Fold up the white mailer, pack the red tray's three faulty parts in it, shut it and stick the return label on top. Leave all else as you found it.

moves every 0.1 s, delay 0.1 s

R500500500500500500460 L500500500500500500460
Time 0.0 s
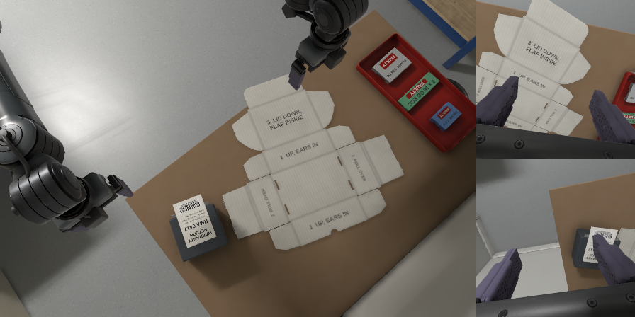C576 R434673264500600500578500563094e384625339 L542677341500600500578500563094e486621412

R504500500499501500460 L501500495499501499460
R509501500498502499460 L504500488497503497460
R518501500496505497500 L507499477493505494500
R527502500494507496500 L510499466490507492460
R532503500493508496460 L512498460488509490460
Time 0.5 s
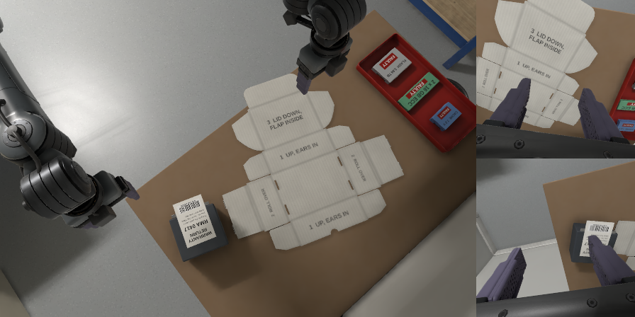C576 R440673264503600496581501558076e385624339 L544677334506600493581499558057e487621411

R533503500493509496460 L514497457487510489460
R532503500493509496460 L513498457487510490465
R532503500493509496460 L512498456487510490500
R532502500493509496464 L511497457487509489500
R531502500493509496500 L511497459487509490500
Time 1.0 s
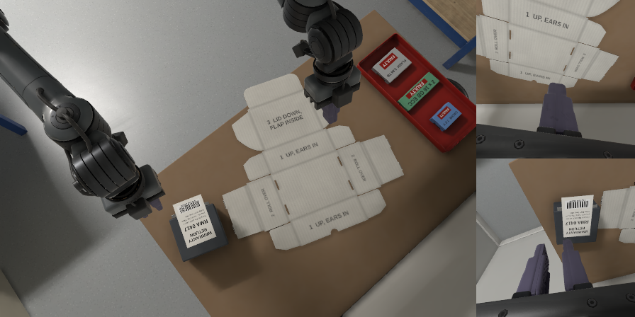C576 R458675264508598481590501544014e388623338 L551676310521592467590495543000e489616404

R525502500494507496500 L510497467490508492500
R517501500496504497500 L507498477493505494500
R509500500498502499500 L503499488496503497500
L500500496
hold
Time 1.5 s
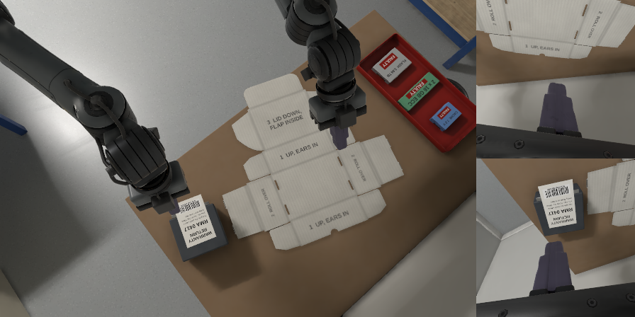C576 R468676264510596473594501535000e393621336 L555675297527584453593490535000e493612398

hold
hold
B500504500
B501516500
B502531500
